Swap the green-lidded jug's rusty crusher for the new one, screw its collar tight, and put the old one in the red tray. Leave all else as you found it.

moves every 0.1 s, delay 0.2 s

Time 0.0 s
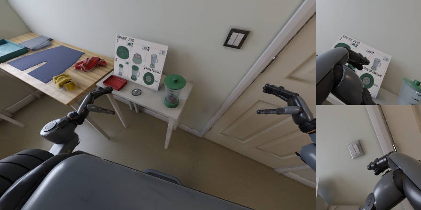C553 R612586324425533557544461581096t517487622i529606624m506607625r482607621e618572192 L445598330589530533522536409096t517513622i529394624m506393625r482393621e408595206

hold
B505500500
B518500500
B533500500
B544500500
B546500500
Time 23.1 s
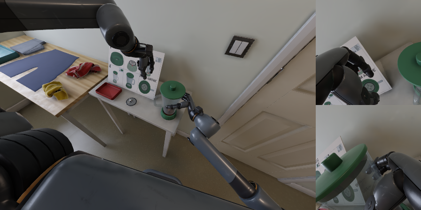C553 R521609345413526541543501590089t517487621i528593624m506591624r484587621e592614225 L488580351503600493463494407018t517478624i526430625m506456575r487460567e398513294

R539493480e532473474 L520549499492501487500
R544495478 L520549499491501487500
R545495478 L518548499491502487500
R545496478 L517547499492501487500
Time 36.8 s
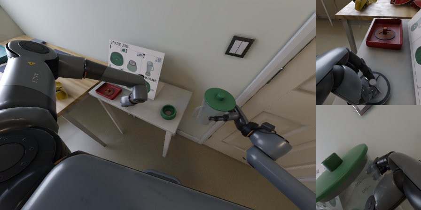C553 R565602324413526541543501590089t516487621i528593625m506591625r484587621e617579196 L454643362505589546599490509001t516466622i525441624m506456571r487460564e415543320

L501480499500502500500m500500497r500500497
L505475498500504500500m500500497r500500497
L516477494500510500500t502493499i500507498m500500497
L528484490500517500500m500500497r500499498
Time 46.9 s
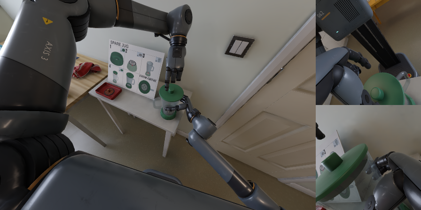C553 R519616345414529542543500590089t517487621i528593625m506591625r484587621e591615225 L513582344498600496499504600054t517502624i528406625m506456575r487460567e449515322

Ri499474499r499497500 L506504498500449500500e462487484
Ri499474499r499497500 L505504498500456499500
Ri499474499r499497500 L503502498501468499500
Ri499474499r499497500 L502501498501481499500
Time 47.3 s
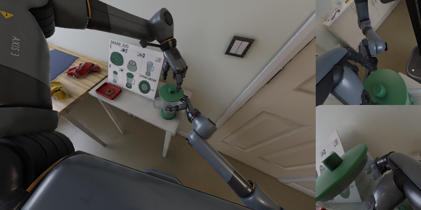C553 R519616345414529542543500590089t517487621i528593625m506591625r484587621e592615225 L516585343498600496429502571054t517502624i528406625m506456575r487460567e433512318

Ri499474499r499497500 L501500499501492499500
Ri499474499r499497500
Ri499474499r499497500 L500500499
Ri499474499r499497500
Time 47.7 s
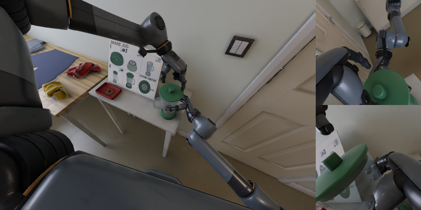C553 R519616345414529542543500590089t517487621i528593625m506591625r484587621e592615225 L517585343499600496410501544054t517502624i528406625m506456575r487460567e427509315

R499501500t500510502i500487501m500492500r499499500 L500505499
Rt501500500i500499500m500499500r500499500 L500512500
R500501500t500499499i500501500m500501500r500501500 L499518500
Rt500498499i500501500m500501500r500502500 L499520500
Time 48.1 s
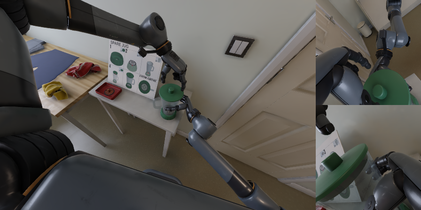C553 R519616345414529542543500590089t517487621i528593625m506592625r484587621e591615225 L517586343500600497410501544054t517502624i528406625m506456575r487460567e426509315

R503500499t499498499i500501500m500501500r500503500 L499518499
R507500496t500498499i500502500m500502500r500503500 L500514499
R515500492t500491496i501511499m500513500r499512500 L500509499501507499500
R524499488t500487493i502519493m500519496r498521497 L500505500501518499500
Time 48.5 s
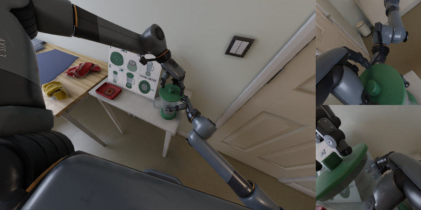C553 R520616345414529542543500590094t517484620i528596624m506594625r484589621e592615225 L516594342499600496410501544054t517502624i528406625m506456575r487460567e427513317

R534499485t500484490i502517492m500525490r498525492 L499506501500532500500
R541498482t500489492i501510493m500517491 L500506501499545500500t499498500e534513515
R546497480t499489492i501508494m500510493r499510494 L500506501499553499500e544514515
R548496479t499490493m500503497r499506496 L500506501500556499500i500501501e547514512
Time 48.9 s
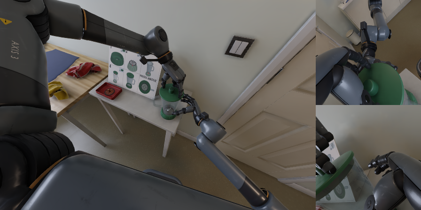C553 R530616341414529542544500590096t518476616i530613619m506613621r482610618e599610219 L517595343500600498425502566055t518503623i528405625m506456575r487460567e432516321

R541497481t499490494m500501499 L500506501500557499500t498497501e547513508
R529497487t498490495 L501506501499557500500e546511504
R517499494t499492498 L501507500499557500500i500502500e541505499
R507500498t499494498 L501507500499557500500i500501500e535499495
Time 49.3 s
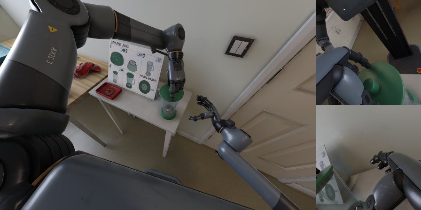C553 R549614331414529542544500590096t518480617i531621614m506623614r481621612e609597206 L516595343501600497495503600055t518502623i528405625m506456575r487460567e450520325

R502501500 L501507500499556500500t498498500m500500499r500500499
L502507499499556500500
L502507499499557500500
L501507499499557500500r500500499e506482490
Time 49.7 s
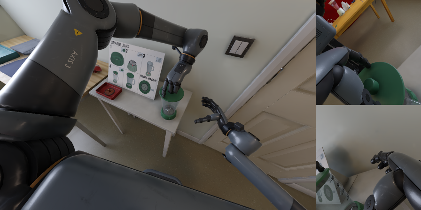C553 R553614329414529542543500590096t518475617i531621613m506623615r480622611e611594203 L516595343500600496570503571055t519502624i528404625m506456574r487460567e464520323

L501507499499557500500e499480490
L501507499499557500500e491480491
L500507499499557500500e484481493
L500507499499557500500e477483494
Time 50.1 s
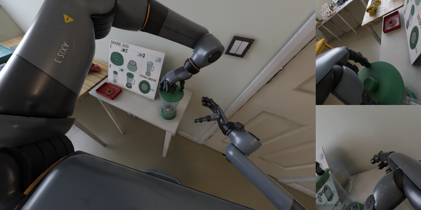C553 R553614329414528542543500590096t518476618i531621613m506623615r480622611e611594203 L516595343499600496600501495054t519500624i528402625m506456574r487460565e466511319

L500507499499557501500e470486495
L500507498499557501500e464490495
L500507499499557501500e458494495
L500507499499556500500e453500496
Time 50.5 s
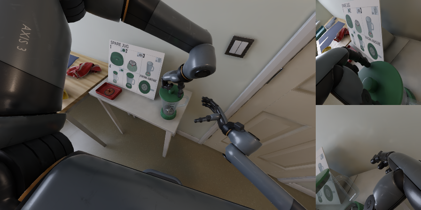C553 R553614329414528542543500590096t518476618i531621613m506623615r480622611e611594203 L515596343498600497563499423054t517499624i528402624m506456574r487460565e456503316

L500507499499556500500e449507496
L499507499500557500500e449514495
L499507499500552500500
L499507499499542500500
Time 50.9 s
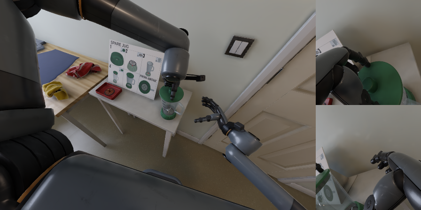C553 R553614329414528542543500590096t518476618i531621613m506623615r480622611e611594203 L516596343498600497485497401054t516499624i528402624m506456574r487460565e436502313

L499503499499529500500
L499496499500513500500
L500492499500496500500m500500499
L500491499500481500500t501502500m500500501r500500502
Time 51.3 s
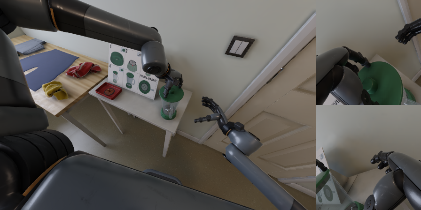C553 R553614329414529542543500590096t518476618i531621613m506623615r480622611e611594203 L516596343498600497430497429054t516500624i528402625m506456574r487460565e420509311

L500494499500467501500e526479499
L500498500500455501500t500501500e540476501
L501500501500448501500
L501500501501444501500
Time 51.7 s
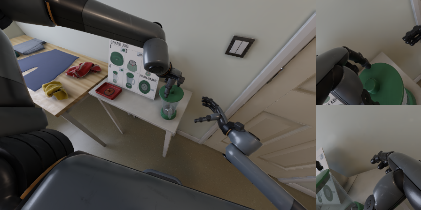C553 R553613329414529542543500590096t518476618i531621613m506623615r480622611e611594203 L516594342498600497449496414054t517501624i528406625m506456574r487460567e424505311

L500500500501443502500e557493504
L499500499500442502500
L500500499500442501500
L501500499500442501500
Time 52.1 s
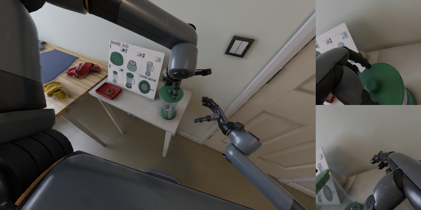C553 R553614329414528542543500590096t518476618i531621613m506623615r480622611e611594203 L515593343498600496527497404054t517502624i528406625m506456575r487460567e446499312

L500501499500442502500e535517507
L500500499499442502500
L500500499499442501500
L500501500500443501500e509523511
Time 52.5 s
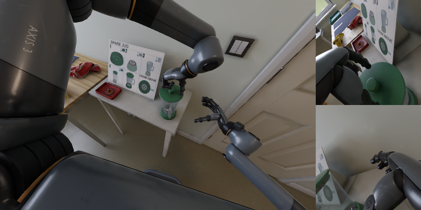C553 R553614329414529542544500590096t518476618i531621613m506623615r480622611e611594203 L515593342498600496591500458054t517502624i528406625m506456575r487460567e463504315

L500501501500443501500
L500500501500443500500
L499500500500443500500e484514510
L499500500500443500500
